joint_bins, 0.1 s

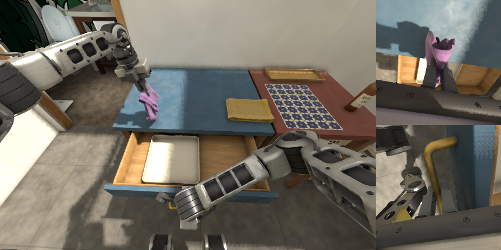R joints 54 11 -117 108 -142 78 26, 216 -5 33, 11 -1 -99, 99 -4 11, 12. L joints 82 25 -80 54 -89 85 27, 589 171 268, 0 -21 -98, -1 -98 21, 9. Torso joints 439. Base. Head 0 50. Camera 118 0 624, 64 0 -77, 0 -100 0

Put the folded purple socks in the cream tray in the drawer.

128 128 128 128 128 128 128 0 128 128 128 128 128 128 128 14 128 128 128 128 128 128
